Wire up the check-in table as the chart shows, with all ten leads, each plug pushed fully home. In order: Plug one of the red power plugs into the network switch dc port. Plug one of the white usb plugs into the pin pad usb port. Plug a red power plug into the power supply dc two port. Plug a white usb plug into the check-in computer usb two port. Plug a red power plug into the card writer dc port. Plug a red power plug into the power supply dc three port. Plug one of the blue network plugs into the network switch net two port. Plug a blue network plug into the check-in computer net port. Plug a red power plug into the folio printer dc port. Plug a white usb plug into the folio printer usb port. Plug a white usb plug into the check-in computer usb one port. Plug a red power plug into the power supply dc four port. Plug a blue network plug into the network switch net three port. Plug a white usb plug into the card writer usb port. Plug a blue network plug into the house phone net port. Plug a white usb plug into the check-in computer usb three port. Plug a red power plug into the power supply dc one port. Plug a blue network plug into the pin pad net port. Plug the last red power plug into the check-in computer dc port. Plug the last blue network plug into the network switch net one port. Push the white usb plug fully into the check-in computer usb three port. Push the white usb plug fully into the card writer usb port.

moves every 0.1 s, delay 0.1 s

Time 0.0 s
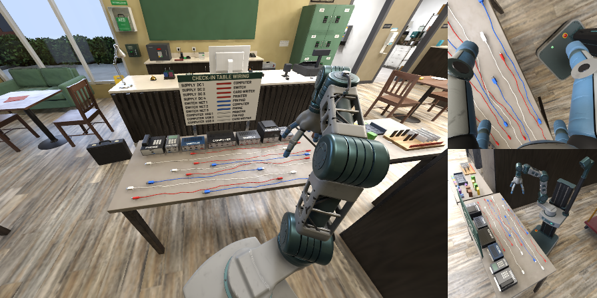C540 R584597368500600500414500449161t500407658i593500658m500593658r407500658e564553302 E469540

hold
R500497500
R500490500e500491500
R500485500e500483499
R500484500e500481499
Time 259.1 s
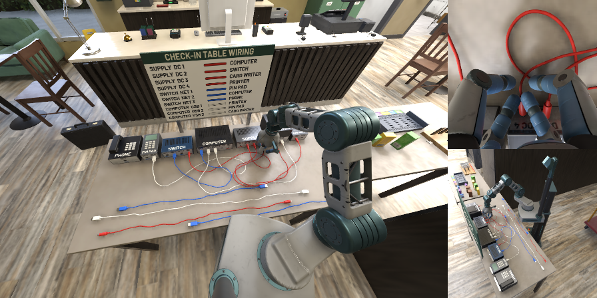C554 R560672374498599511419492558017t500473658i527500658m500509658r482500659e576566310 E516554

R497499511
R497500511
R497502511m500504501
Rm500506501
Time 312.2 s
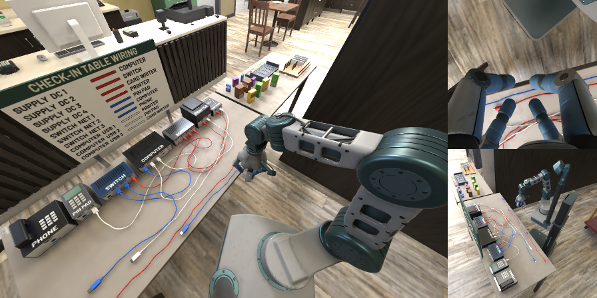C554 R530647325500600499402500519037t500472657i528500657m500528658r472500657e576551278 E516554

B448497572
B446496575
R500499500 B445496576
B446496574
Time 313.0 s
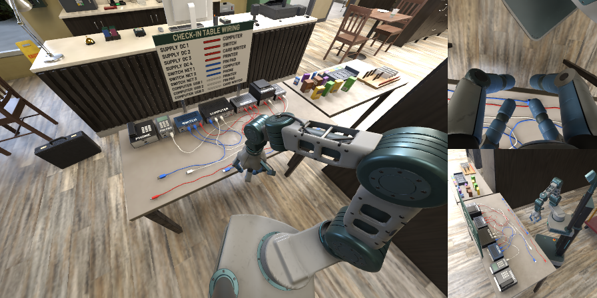C554 R530647325500600500402500519037t500472657i528500657m500528658r472500657e576551278 E516554

B478499529
R501500501 B488499515
R502501502 B498499506
B507499510
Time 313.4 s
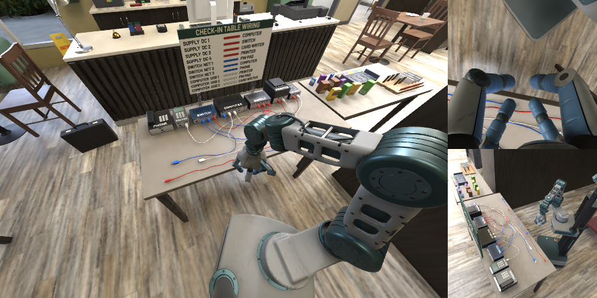C554 R530647325500600500402500519037t500472657i528500657m500528658r472500657e574551277 E516554

B516500523
B525500539
B533501551
B539502560
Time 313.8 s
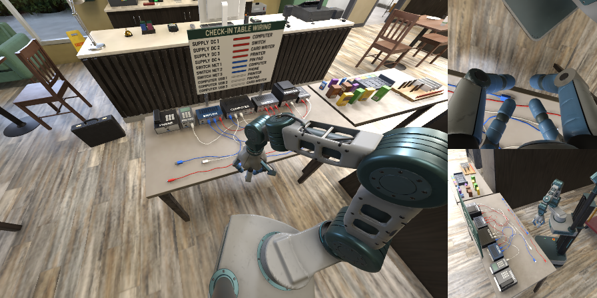C554 R530647325500600500402500519037t500472657i528500657m500528658r472500657e575551274 E516554

R499500500 B544502568
B548503572
B551503577
B551504577
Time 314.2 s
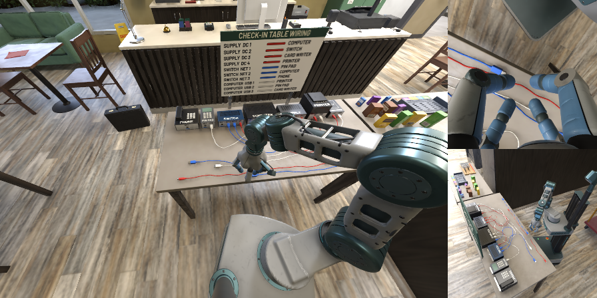C554 R530647325500600500402500519037t500472657i528500657m500528658r472500657e575551273 E516554

B550504575
B547503570
B543503562
B537502555
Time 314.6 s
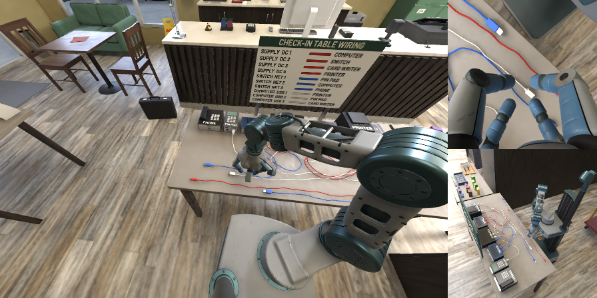C554 R530647325500600499402500519037t500472657i528500657m500528658r472500657e574551274 E516554

B530502545
B523501532
B514501519
hold
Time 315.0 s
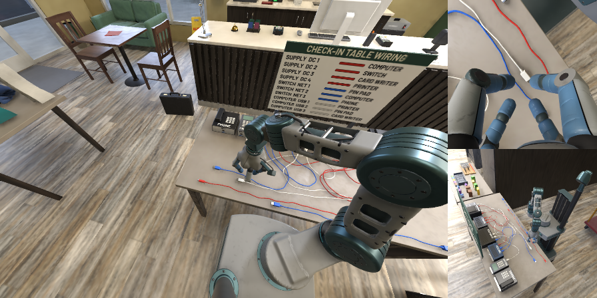C554 R530647325500600499402500519037t500472657i528500657m500528658r472500657e574551276 E516554

R501499499
hold
hold
hold
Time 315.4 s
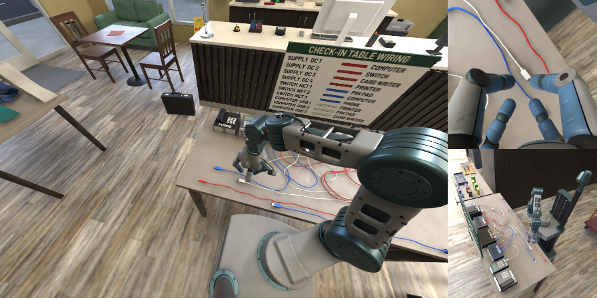C554 R530647325500600499402500519037t500472657i528500657m500528658r472500657e574551277 E516554

hold
B500500500 E497500
E479500
E449500
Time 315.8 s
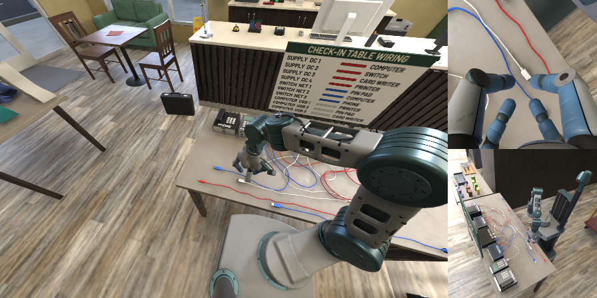C554 R528647326500600500401500516037t500472657i528500657m500528658r472500657e573551278 E515554

E418500
E399500
E399500
E419500
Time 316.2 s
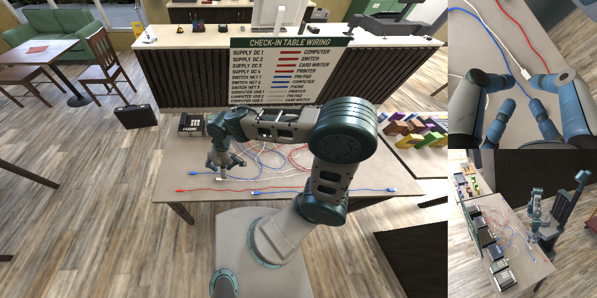C554 R485647327500600499404500473037t500472657i528500657m500528658r472500657e546551304 E490554

E451500
hold
hold
hold
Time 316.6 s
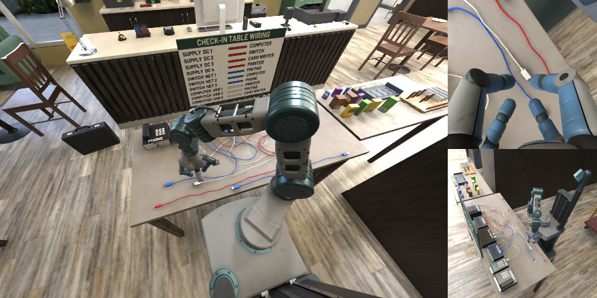C554 R474647324500600499408500462037t500472657i528500657m500528658r472500657e537551308 E483554

hold
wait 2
R490505500500494500500
R480511500500487500500
R469517501500481500500
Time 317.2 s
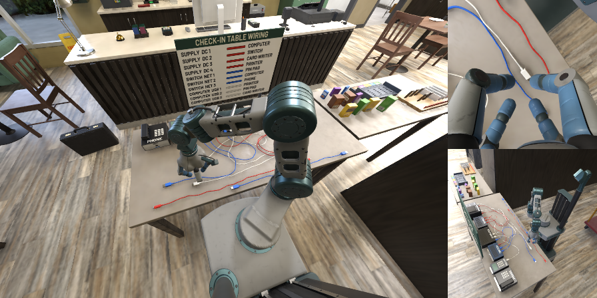C554 R471648324500600499410500456037t500472657i528500657m500528658r472500657e532552310 E483554

R464520501500477500500
R461522500501475500500
R461522500501475501500
R464519500500477501500
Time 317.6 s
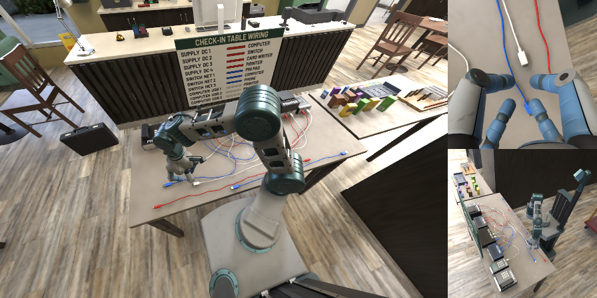C554 R456657325501600500430500429037t500472657i528500657m500528658r472500657e516558314 E483554

R469516501500480501500
R475513501501485501500
R482509500501489501500
R491505500
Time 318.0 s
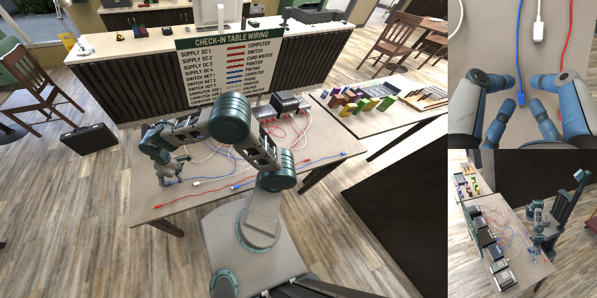C554 R444663325501600500451500413037t500472657i528500657m500528658r472500657e505563316 E483554

hold
R500499500500500501500
R500499500
R500501500
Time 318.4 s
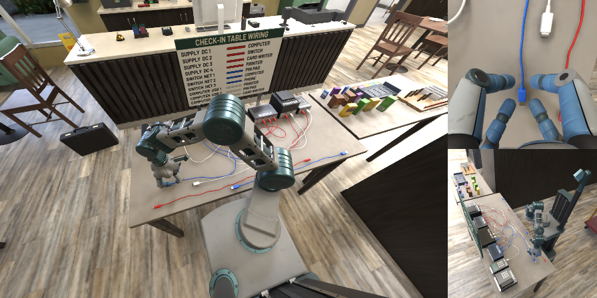C554 R442664325500600500454500411037t500472657i528500657m500528658r472500657e504563316 E483554

R498510500
R495518499500500501500
R494521499e492512500
R496519499499501501500
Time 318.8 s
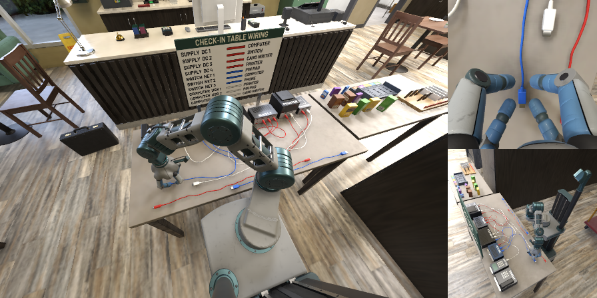C554 R441669325499600500454500411037t500472657i528500657m500528658r472500657e501566316 E483554

R499514499
R499510499500500501500
R500506499
hold
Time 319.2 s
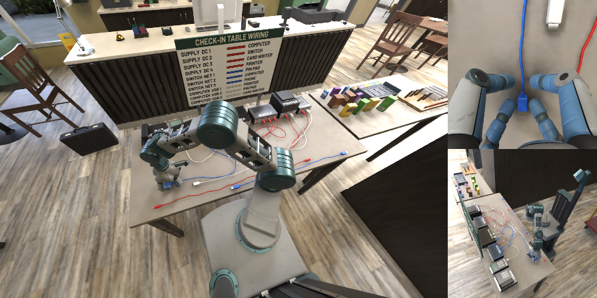C554 R440675324498600499454499411037t500472657i528500657m500528658r472500657e500569316 E483554

hold
hold
Rm500494501r506500501
hold
Rm500494500r506500501
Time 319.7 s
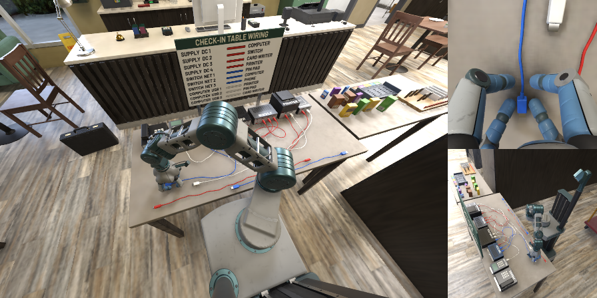C554 R440675324498600500454499411034t500472657i528500657m500524658r475500658e500569316 E483554

Rm500494499r507500499
Rm500491498r508500499
Rm500491498r508500498
Rm500490497r509500498
Rm500489496r511500496
Rm500487494r513500495
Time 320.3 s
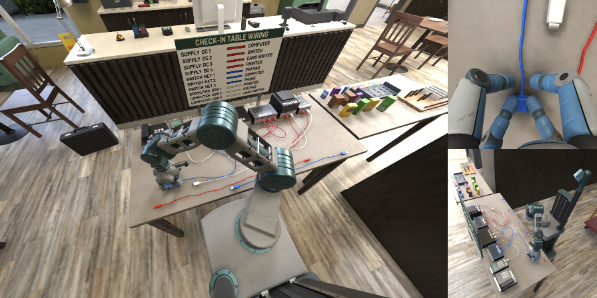C554 R440675324498600500454499411031t500472657i528500657m500521659r479500659e500569316 E483554

Rr513500494
hold
hold
R500496500
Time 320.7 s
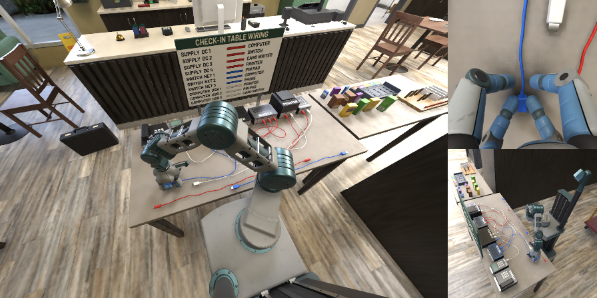C554 R440675324498600500454499411030t500472657i528500657m500521659r479500659e500569316 E483554

R500491501
R498486503
R496484506500502500500
R491487511500512500500
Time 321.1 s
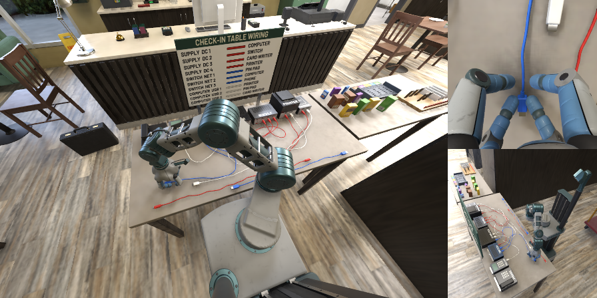C554 R439669326498600500451499413030t500472657i528500657m500521659r479500659e501567317 E483554

R487491517500522500500
R484494520500527500500
R484497521500529500500
R483498522500529500500
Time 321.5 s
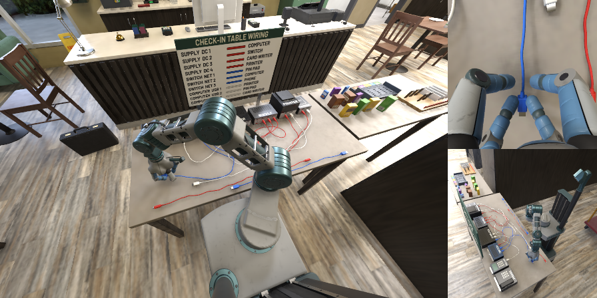C554 R433667333498600500424499435030t500472657i528500657m500521659r479500659e497569320 E483554

R483499522500529500500
R482499522500528500500
R482500522500528500500e485514511
R482500522500529500500
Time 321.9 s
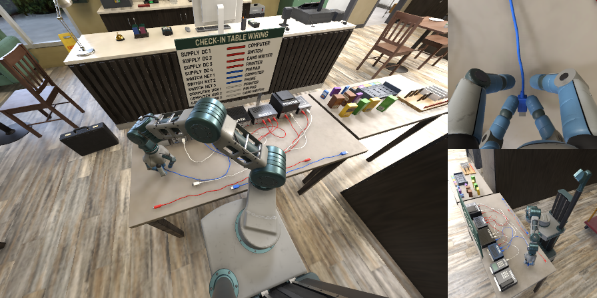C554 R425667343499600500404499472030t500472657i528500657m500521659r479500659e490573325 E483554

R483500523501529501500
R481500523501528501500
R482501523500528500500
R482502523500529500500
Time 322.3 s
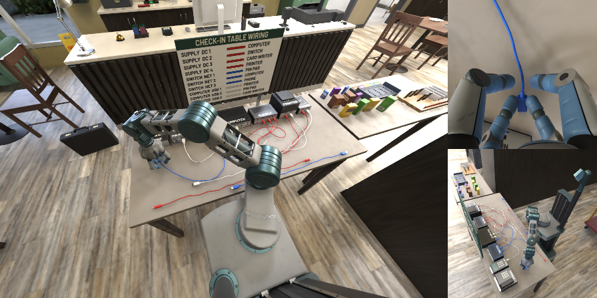C554 R418667353499600501401499514030t500472657i528500657m500521659r479500659e483578330 E483554

R483503524500528501500
R486505523501520501500
R490506523501512500500
R493505519500506500500
